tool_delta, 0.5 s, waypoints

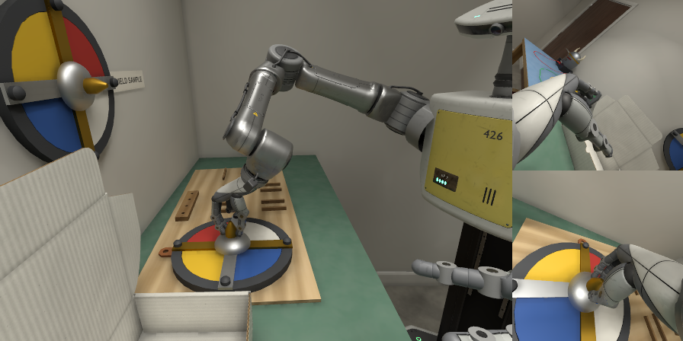R -78 377 620, 0 100 -1, -88 1 48, 22, tips 15 30 134, 26 69 135, 7 67 135, -11 45 63. L 157 203 203, -94 -2 33, 32 9 94, 104, tips 9 10 133, 25 -112 135, 6 -113 135, -11 -113 131. Base. Camera 452, -1 34 94, 100 4 0

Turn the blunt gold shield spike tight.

R500499499499500637485t500507498i499497499m500498499r500500499 L500501500500500500500 B500500500
